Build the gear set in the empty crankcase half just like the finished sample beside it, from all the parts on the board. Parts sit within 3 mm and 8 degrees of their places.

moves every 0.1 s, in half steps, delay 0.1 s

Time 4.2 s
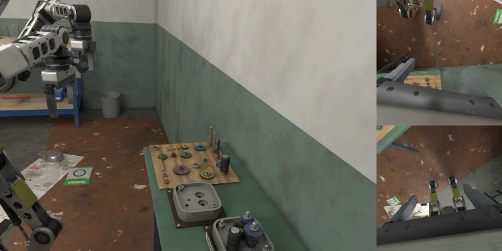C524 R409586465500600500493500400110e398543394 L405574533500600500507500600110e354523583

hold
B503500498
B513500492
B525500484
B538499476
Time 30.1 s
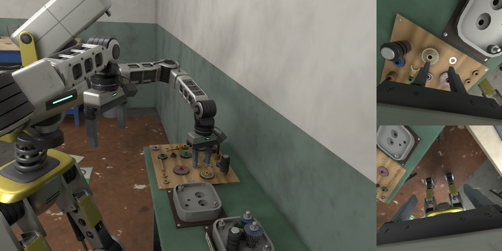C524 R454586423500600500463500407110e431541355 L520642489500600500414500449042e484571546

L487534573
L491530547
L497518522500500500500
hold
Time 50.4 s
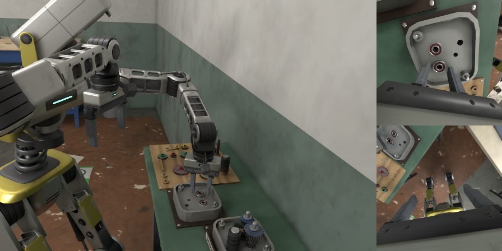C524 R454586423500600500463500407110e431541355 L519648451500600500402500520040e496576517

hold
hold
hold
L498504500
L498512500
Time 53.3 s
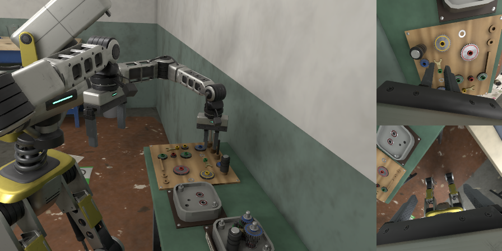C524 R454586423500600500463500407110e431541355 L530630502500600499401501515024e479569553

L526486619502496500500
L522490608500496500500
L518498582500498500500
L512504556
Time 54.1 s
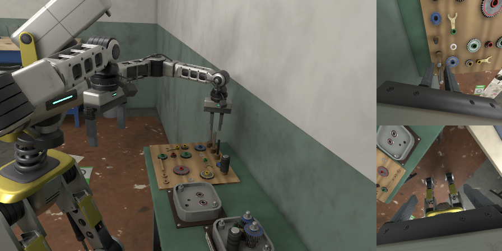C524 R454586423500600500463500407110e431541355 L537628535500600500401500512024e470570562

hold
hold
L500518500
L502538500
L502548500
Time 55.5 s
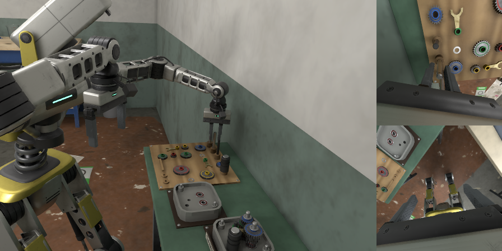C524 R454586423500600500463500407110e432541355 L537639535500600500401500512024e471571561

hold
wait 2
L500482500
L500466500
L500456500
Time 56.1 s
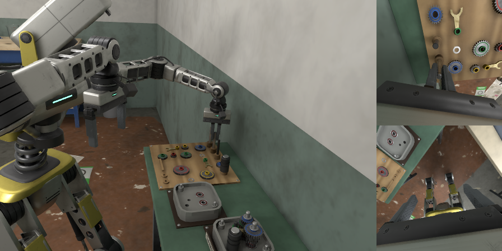C524 R454586423500600500463500407110e431541355 L537639535500600500401500512011e471571561

L499456496
L496460474500496500500
L492464447500492500500
L485472412500490500500
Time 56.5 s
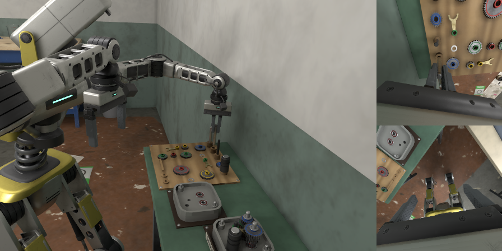C524 R454586423500600500463500407110e432541355 L537629533500600500401500511011e471569562

L483478387500488500500
L480488374500486500500e541488458
L477494367500484500500e547484447
L477500367500484500500e549488440
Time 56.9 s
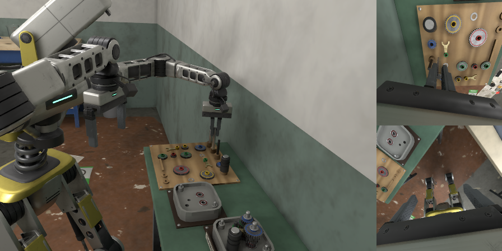C524 R454586423500600500463500407110e431541355 L534624514500600500400500503011e477567556

L477504367500482500500e548494433
L477510367498482501500e549496423
L478512366498484501500
L479514368500486500500
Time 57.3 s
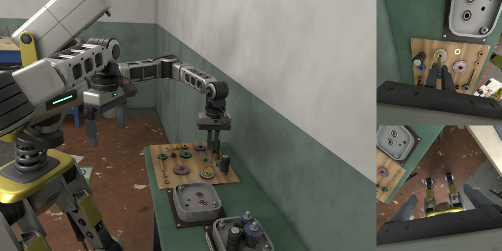C524 R454586423500600500463500407110e431541355 L529625482500600500401500489011e487566541

L479514368500486500500
L480514374498488500500
L481514387498490500500
L487514415
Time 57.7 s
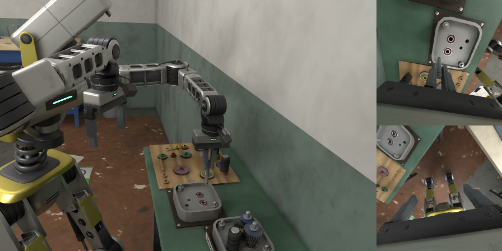C524 R454586423500600500463500407110e431541355 L524628454499600500402499480011e495567520

L491514442
L496510472
L498502491
hold
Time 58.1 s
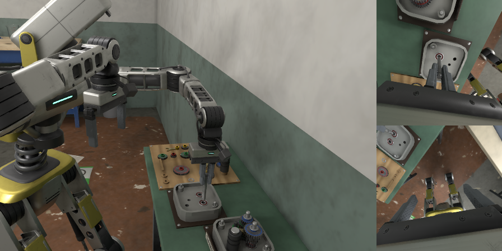C524 R454586423500600500463500407110e431541355 L522631441500600500403500477011e497568508

hold
L502508500
L502518500
L500520502
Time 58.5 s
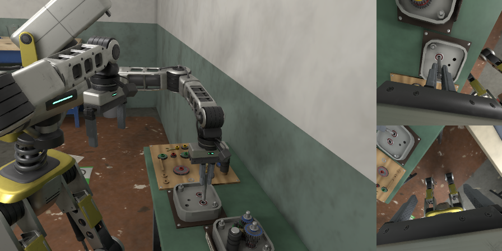C524 R454586423500600500463500407110e431541355 L522632441500600499403500477011e497569508

L500516502
L500510500
hold
hold
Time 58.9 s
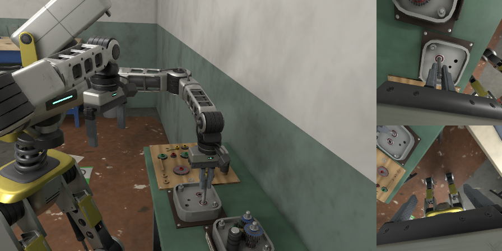C524 R454586423500600500463500407110e431541355 L522635441500600500403500477011e497570508

hold
L500512500
L500526500
L500526500
L500514500
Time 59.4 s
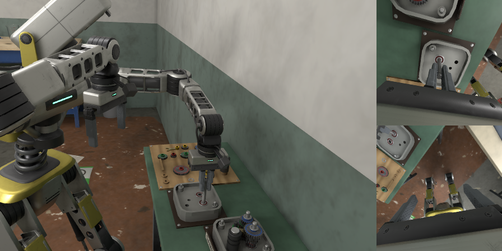C524 R454586423500600500463500407110e431541355 L522637441500600500403500477011e497572508

L500504500
hold
hold
L500500500500500500513
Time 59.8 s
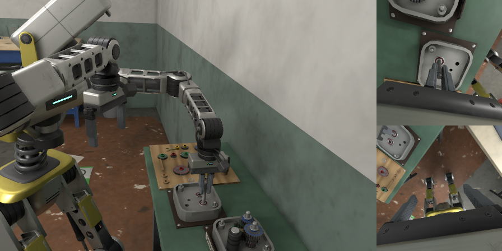C524 R454586423500600500463500407110e431541355 L522640441500600500403500477011e497573508

hold
hold
hold
hold
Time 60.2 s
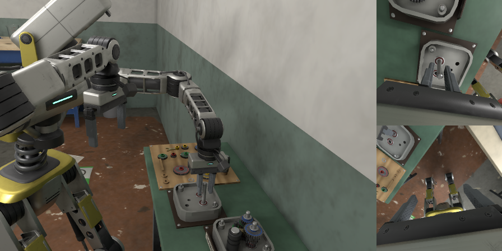C524 R454586423500600500463500407110e431541355 L522640441500600500403500477024e497573508

hold
L500478500
Re500500500 L500450502e500468502
L501420506
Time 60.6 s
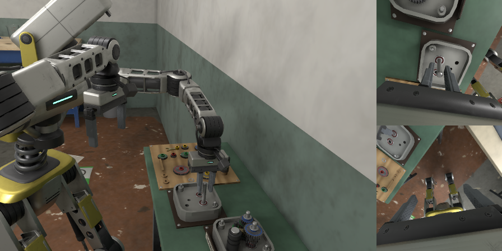C524 R454586423500600500463500407110e431541355 L522637441500600499403500477024e497572508

L502402519
L506396545
L509406574502500500500
L511428601
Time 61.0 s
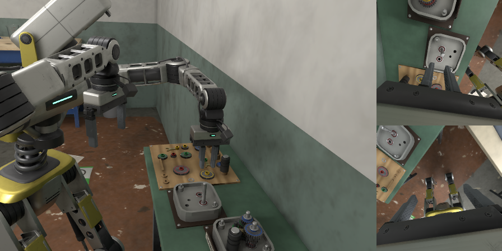C524 R454586422500600500463500407110e431541355 L523616448500600499403500477024e496562513

L514450618
L514472626
L515486629
L515498629
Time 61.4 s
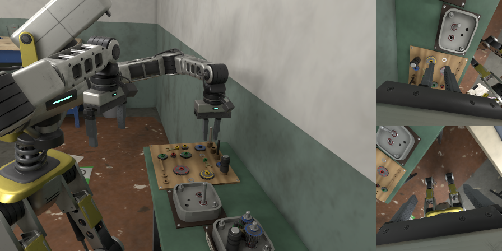C524 R454586423500600500463500407110e431541355 L525607469500600500403500477024e490559533

L515506629
L515516629e447514578
L515522629e450514566
L514528626
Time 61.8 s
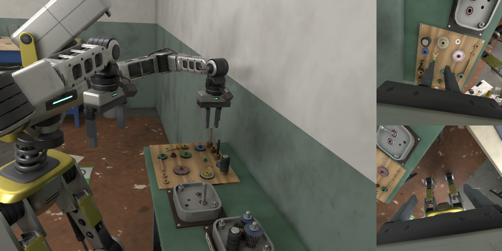C524 R454586423500600500463500407110e431541355 L529609501500600500403500477024e480562551

L514534626
L514538624
L515542622
L513546614
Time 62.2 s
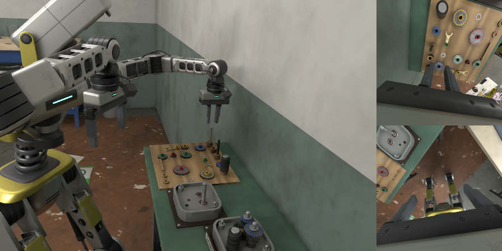C524 R454586423500600500463500407110e431541355 L532616527500600500403500477024e470566562

L511548601
L509544574
L505536548
L503518523
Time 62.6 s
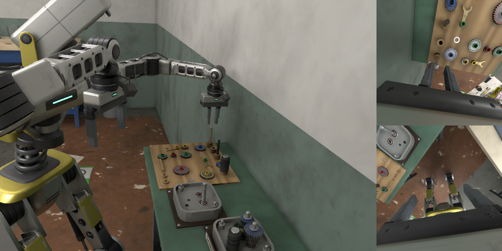C524 R454586423500600500463500407110e431541355 L534626546499600500403499477024e465569566

L502506509
hold
hold
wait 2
L499518498
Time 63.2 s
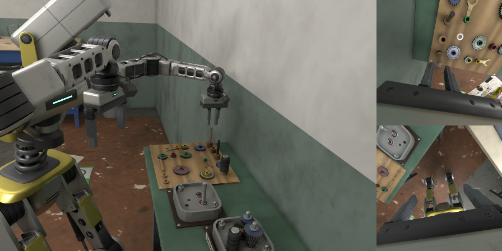C524 R454586423500600500463500407110e431541355 L534627548500600500403500477024e464570566

L498538500
L500548500
L500544500
L500534500
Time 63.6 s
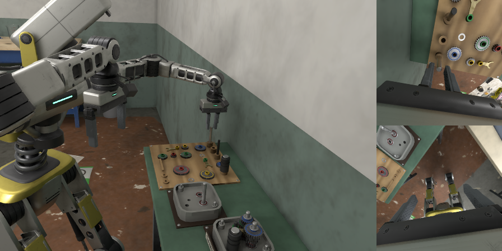C524 R454586423500600500463500407110e431541355 L534634548500600500403500477024e465571566

L500522500
hold
hold
L500500502500500500476
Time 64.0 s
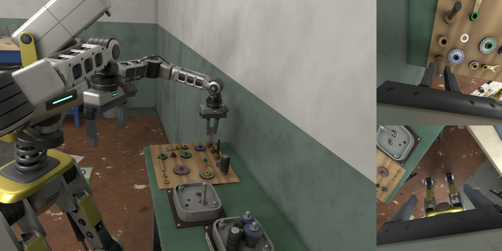C524 R454586423500600500463500407110e431541355 L534639548500600500403500477024e465572566

hold
hold
L500500500
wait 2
L500484500
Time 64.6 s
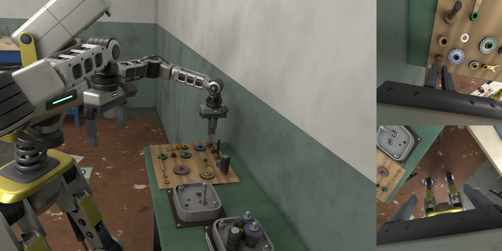C524 R454586423500600500463500407110e431541355 L534639548500600500403500477011e465572566

L500466500
L500456500
L499458494
L495472468
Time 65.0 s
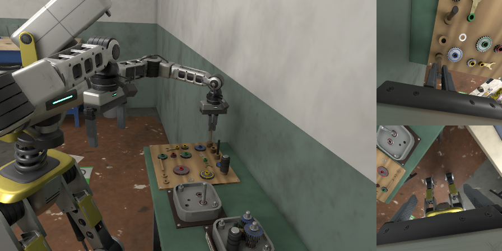C524 R454586423500600500463500407110e431541355 L534633548500600500403500477011e465571566

L492484437
Re500502500 L485492404500500500500e517490488
L482494383
L481492368
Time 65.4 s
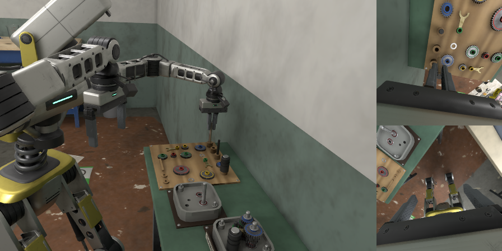C524 R454586423500600500463500407110e431541355 L532629536500600500403500477011e466570565

L480492366
L478492364
L478494364e555484441
L480496364e557484431
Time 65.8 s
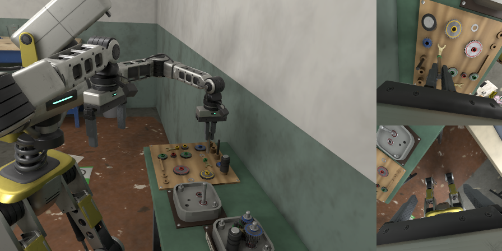C524 R454586423500600500463500407110e431541355 L528628508500600500403500477011e475568557

L482496364
L478498364
L480500366
L480504372
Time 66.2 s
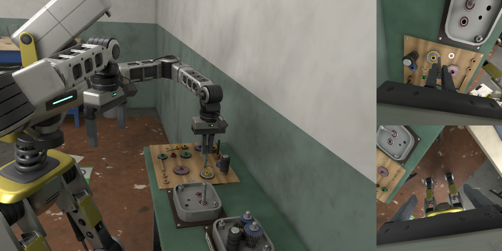C524 R454586423500600500463500407110e431541355 L524627479500600501403500477011e487566541

L482508383
L487514413
L492522445
L498516475
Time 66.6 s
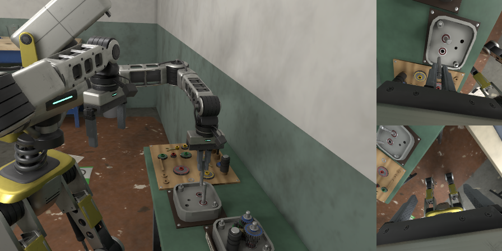C524 R454586422500600500463500407110e431541355 L520628456500600500403500477011e495567522

L500506492
L500500500
hold
L500500502
L500508500
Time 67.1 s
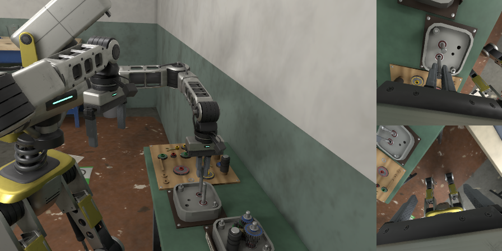C524 R454586423500600500463500407110e431541355 L519631451500600500403500477011e495568519

L500518500e501500496
L500520500
L500514500
hold
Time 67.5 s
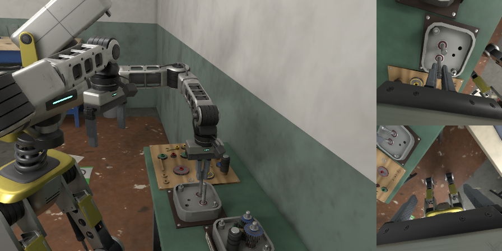C524 R454586423500600500463500407110e431541355 L519634451500600500403500477011e496568518

L500504500
hold
hold
L500514500
L500526500
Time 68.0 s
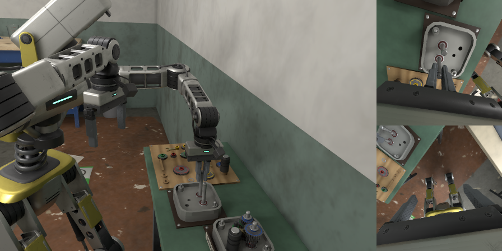C524 R454586423500600500463500407110e431541355 L519635451500600500403500477011e496569518

L500524500
L500514500
hold
hold
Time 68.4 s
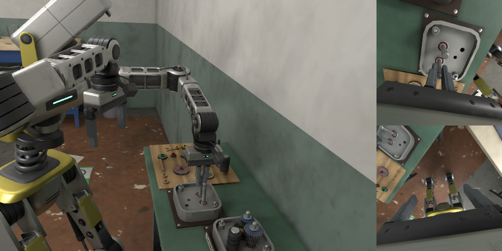C524 R454586423500600500463500407110e431541355 L519640451500600500403500477011e496571518

hold
L500500500500500500513
hold
hold
hold
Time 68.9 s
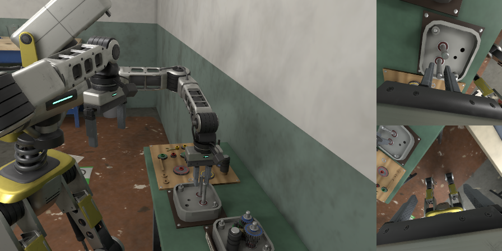C524 R454586423500600500463500407110e431541355 L519640451500600500403500477024e496571518

hold
hold
L500476500
L500448502
